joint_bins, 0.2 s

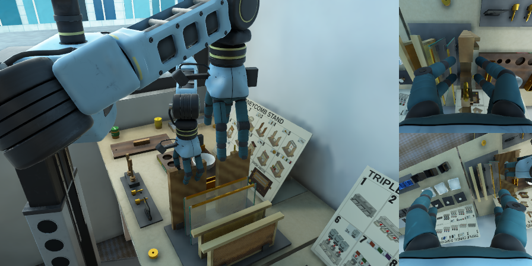R joints 158 72 -132 113 -64 105 127, 376 -338 467, 0 0 -100, 0 100 0, 112, tips 19 -66 131, 19 66 131, -19 66 131, -19 -66 131. L joints 85 -4 -100 94 -96 81 -154, 329 -111 210, 0 1 -100, -30 95 1, 33, tips 19 25 131, 19 -25 131, -19 -25 131, -19 24 131. Torso joints 802. Base. Camera 261 -783 717, 13 87 -48, 99 -15 0

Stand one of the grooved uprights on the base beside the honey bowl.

128 128 128 128 128 128 128 255 128 128 128 128 128 128 128 128 128 128 128 128 127 128 127 128 127 127 128 23 128 122 128 128 134 128 128 134 128 128 122 128 128 128 128 128
